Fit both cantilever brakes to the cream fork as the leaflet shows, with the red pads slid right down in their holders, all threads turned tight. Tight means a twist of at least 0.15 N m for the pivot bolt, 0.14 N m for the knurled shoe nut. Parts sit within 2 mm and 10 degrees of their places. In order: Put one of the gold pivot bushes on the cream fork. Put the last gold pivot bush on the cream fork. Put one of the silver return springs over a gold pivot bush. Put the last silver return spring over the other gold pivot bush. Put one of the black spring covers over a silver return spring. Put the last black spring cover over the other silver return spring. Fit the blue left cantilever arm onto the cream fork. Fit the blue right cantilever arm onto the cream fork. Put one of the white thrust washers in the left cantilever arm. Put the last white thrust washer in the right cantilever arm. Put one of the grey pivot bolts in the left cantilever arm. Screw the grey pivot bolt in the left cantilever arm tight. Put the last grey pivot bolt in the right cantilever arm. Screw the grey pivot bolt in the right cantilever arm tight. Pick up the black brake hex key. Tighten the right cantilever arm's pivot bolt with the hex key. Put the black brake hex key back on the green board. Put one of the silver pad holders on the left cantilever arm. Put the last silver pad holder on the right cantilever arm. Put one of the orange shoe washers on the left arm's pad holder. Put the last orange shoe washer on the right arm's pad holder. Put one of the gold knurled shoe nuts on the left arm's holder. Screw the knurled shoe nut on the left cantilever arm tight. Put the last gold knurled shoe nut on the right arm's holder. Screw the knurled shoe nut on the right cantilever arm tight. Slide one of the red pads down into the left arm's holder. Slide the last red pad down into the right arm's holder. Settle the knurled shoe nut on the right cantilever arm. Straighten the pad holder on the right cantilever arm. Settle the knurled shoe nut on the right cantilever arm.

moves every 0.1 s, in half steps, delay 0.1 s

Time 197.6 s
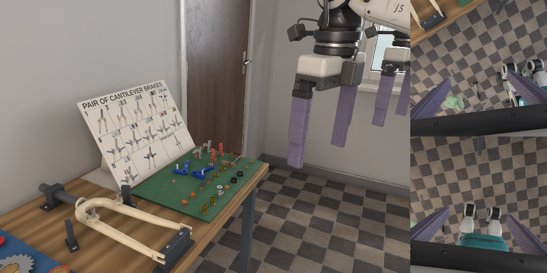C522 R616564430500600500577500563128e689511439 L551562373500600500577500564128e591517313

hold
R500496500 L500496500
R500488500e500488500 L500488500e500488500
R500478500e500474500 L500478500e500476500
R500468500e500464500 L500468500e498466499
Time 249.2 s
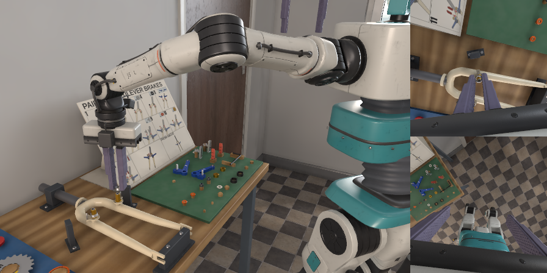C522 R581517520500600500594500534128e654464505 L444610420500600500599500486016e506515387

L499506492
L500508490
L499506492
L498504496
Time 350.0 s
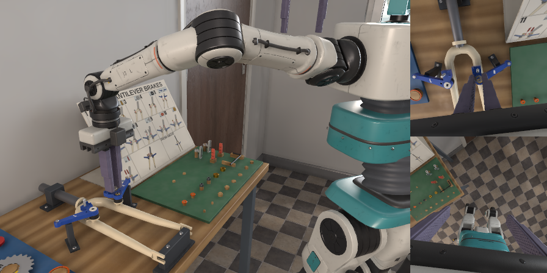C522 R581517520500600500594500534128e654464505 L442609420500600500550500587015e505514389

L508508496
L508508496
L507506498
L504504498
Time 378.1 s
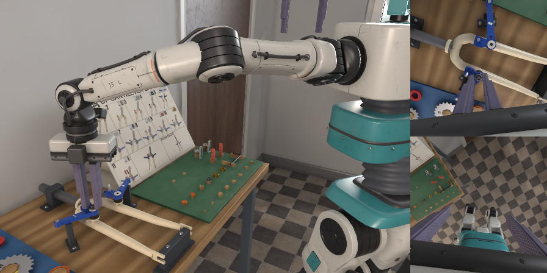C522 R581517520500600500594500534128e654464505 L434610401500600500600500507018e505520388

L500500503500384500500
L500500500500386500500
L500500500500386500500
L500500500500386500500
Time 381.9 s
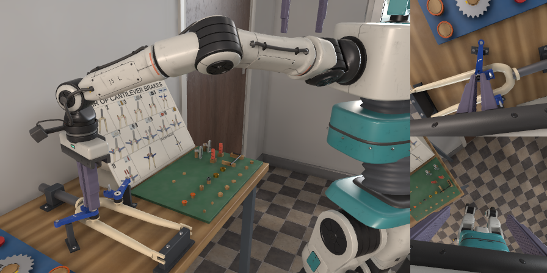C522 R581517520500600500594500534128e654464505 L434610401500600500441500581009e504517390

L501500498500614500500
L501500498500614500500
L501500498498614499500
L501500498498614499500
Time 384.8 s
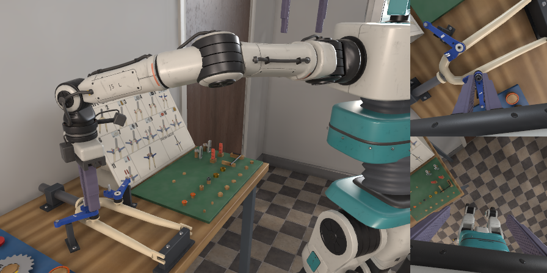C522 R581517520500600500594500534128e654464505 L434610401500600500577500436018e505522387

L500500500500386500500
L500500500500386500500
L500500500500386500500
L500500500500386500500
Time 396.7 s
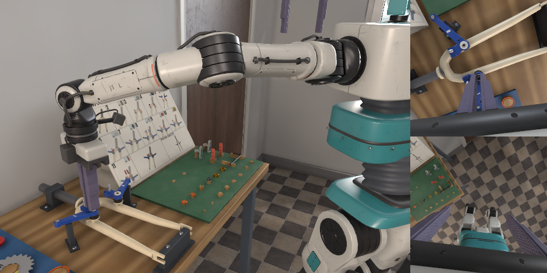C522 R581517520500600500594500534128e654464505 L434611401500600501563501422009e505523387

L501500498500564500500
L501500498500522500500
hold
hold
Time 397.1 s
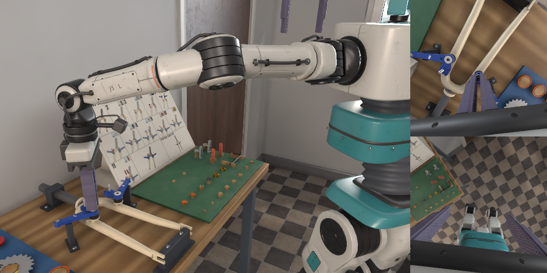C522 R581517520500600500594500534128e654464505 L434611401500600500518500402008e505523387

L501500498500498500514
hold
hold
hold
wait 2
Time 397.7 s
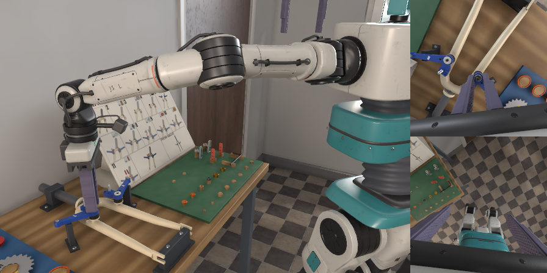C522 R581517520500600500594500534128e654464505 L434611401500600500518500402022e506523387

L499498504500498500500
L504486508500492500500
L515476513500482500500
L539478531500466500500
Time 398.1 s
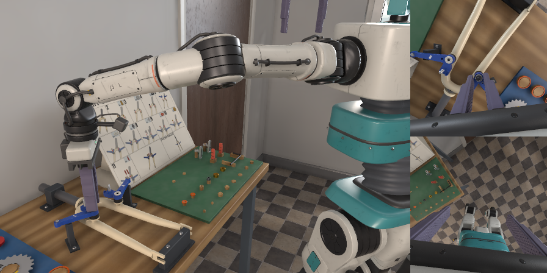C522 R581517520500600500594500534128e654464505 L435609402500600500521500402022e506523386

L562486554500448500500
L577494567500436500500
L586502576501428498500
L591508579501420498500
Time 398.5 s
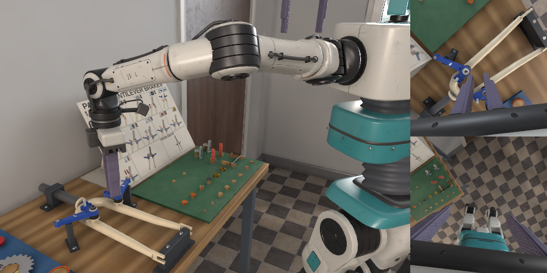C522 R581517520500600500594500534128e654464505 L447606412499600500554500416022e512517380

L591510579501414498500
L589512575501412498500e503492500
L586516576501412498500
L586518576501414498500
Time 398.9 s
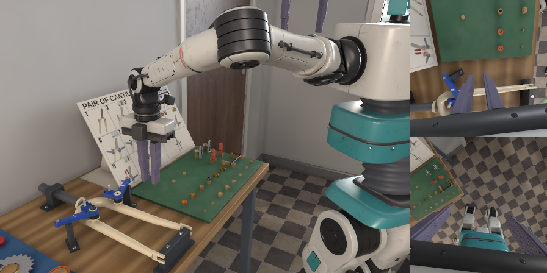C522 R581517520500600500594500534128e654464505 L467608429499600500593501464022e515513378

L587520574501416498500
L587522574501416498500
L586526576501418498500
L581530572501426498500e462532542
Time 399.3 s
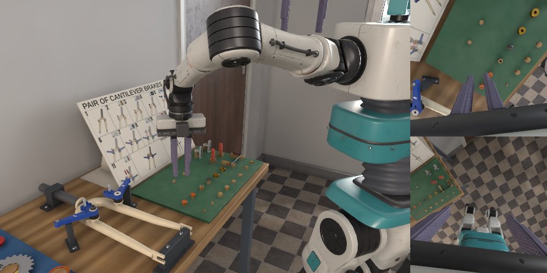C522 R581517520500600500594500534128e654464505 L489613448499600499594501535022e508514385

L574532565501432498500e462538544
L554530548501446498500
L534528528501462498500
L516518512501478498500
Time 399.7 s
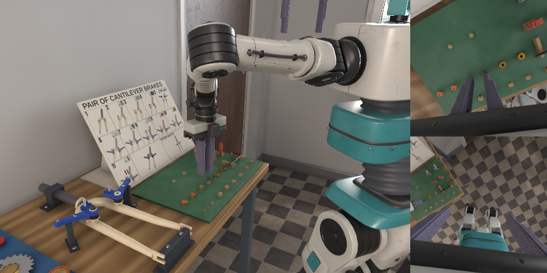C522 R581517520500600500594500534128e654465505 L502619460500600500571500570022e502520392

L505506504
hold
L500500500500500500500
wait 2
L502508501
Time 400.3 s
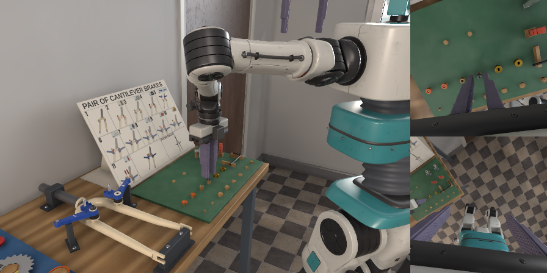C522 R581517520500600500594500534128e654465505 L504622462500600500564500577022e501521394

L502518501
L502518501
L499512502
L499508502
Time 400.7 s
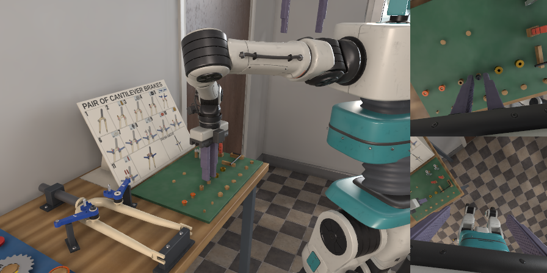C522 R581517520500600500594500534128e654465505 L504625462500600500564500577022e500522396

hold
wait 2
L501498498500500500478
hold
L500500500
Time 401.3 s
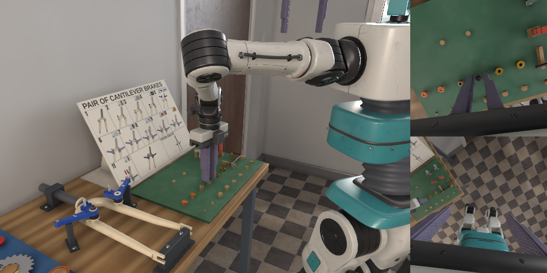C522 R581517520500600500594500534128e654465505 L504625462500600500564500577022e500522396

hold
hold
hold
L500498500
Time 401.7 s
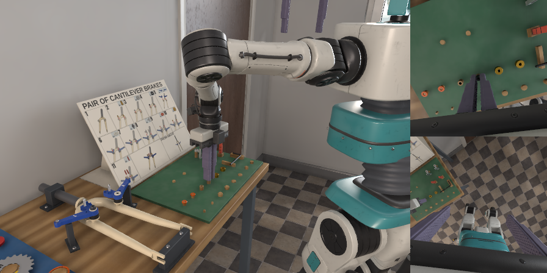C522 R581517520500600500594500534128e654465505 L504625462500600500564500577008e500522396

L500490500
L497480498500496500500
L492474494500486500500
L482470487500472500500
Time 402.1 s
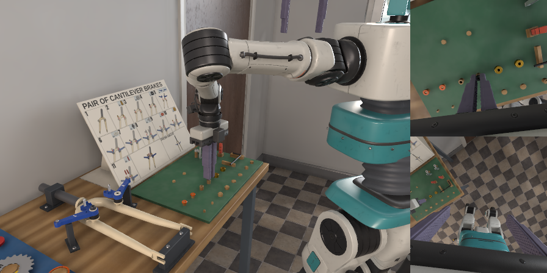C522 R581517520500600500594500534128e654465505 L504623462500600500563500578008e501521395

L465470474500454500500
L447468461500440500500
L434470449500428500500e531484461
L428472442500420500500
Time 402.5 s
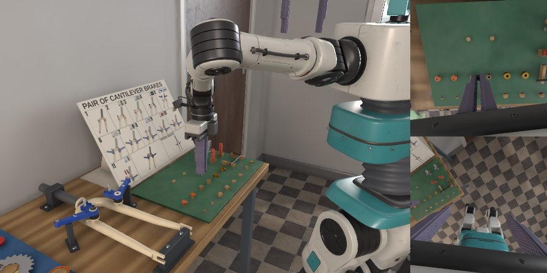C522 R581517520500600500594500534128e654465505 L496616456500600500534500594008e505517388

L424474441500414500500
L424476441499410502500
L424478441499408502500
L422480440499408502500e511498488
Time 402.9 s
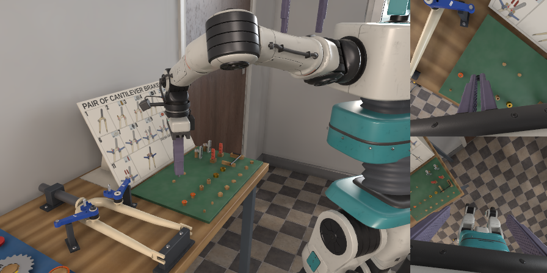C522 R581517520500600500594500534128e654464505 L478609441500600500461500592008e512512381

L422482440500408500500e506504492
L422484440500410500500
L422488440499414502500
L426492443499420502500
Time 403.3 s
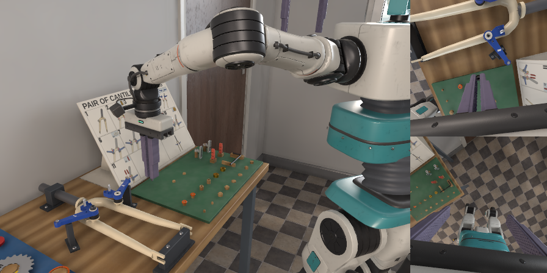C522 R581517520500600500594500534128e654464505 L463606430501600501415500552008e513513380

L432496447499428502500
L443502456499440502500
L463510470499454502500
L479512482499470502500
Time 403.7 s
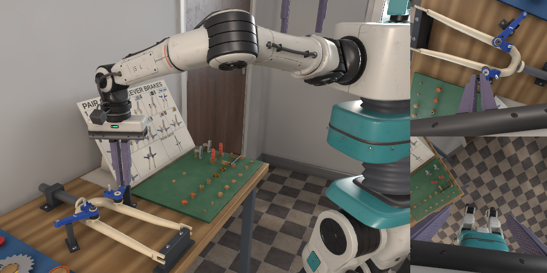C522 R581517520500600500594500534128e654464505 L448605418501600500400501499008e510514383

L490506493499486502500
hold
hold
hold
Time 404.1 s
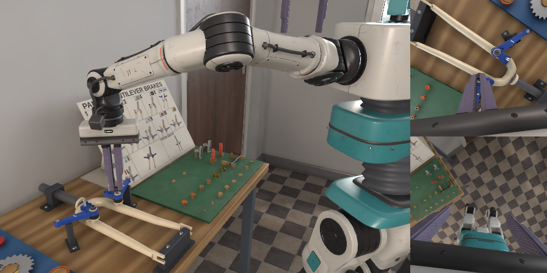C522 R581517520500600500594500534128e654464505 L445607416500600500401500484008e509515384

hold
L499502504
L498504509
L498504509
L498504506
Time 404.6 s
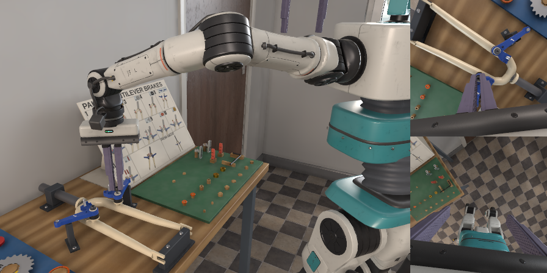C522 R581517520500600500594500534128e654464505 L445607417500600500401500484008e508515385

L498504506
L498506506
hold
L500504500
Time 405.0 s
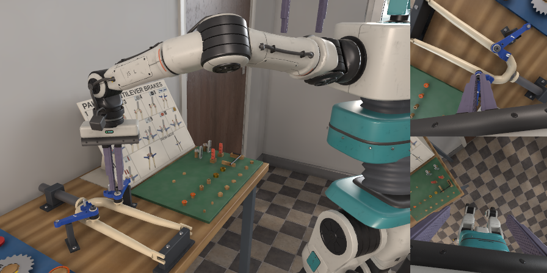C522 R581517520500600500594500534128e654464505 L444608418500600500401500485008e507516386

hold
L500504500
L500506500
L500508500
L500500500
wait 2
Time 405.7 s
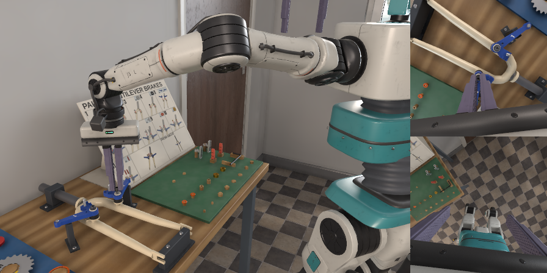C522 R581517520500600500594500534128e654464505 L444608418500600500401500485008e507516386

hold
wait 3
L502502501
L500502503
hold
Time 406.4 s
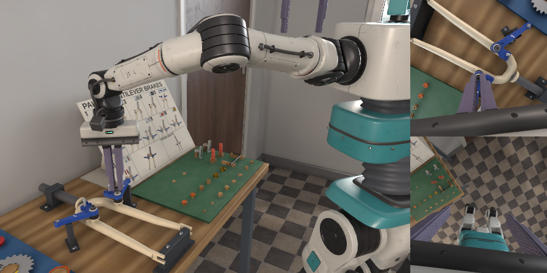C522 R581517520500600500594500534128e654464505 L444608418500600500401500485008e507516386

L499502502
L498502499
hold
L500502497
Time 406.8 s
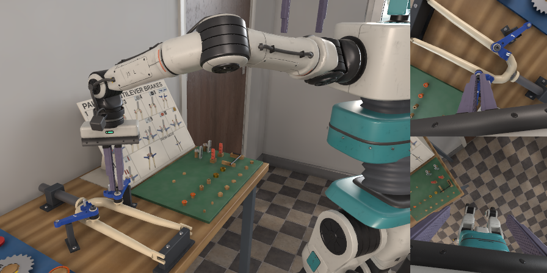C522 R581517520500600500594500534128e654464505 L444608419500600500401500485008e507516386

hold
hold
L501502498
L503504500
L502504501
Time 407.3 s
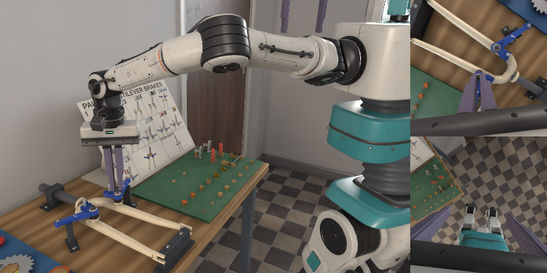C522 R581517520500600500594500534128e654464505 L444608418500600500401500485008e507515386

hold
L500506500
L500510500
L500514500
L500502500
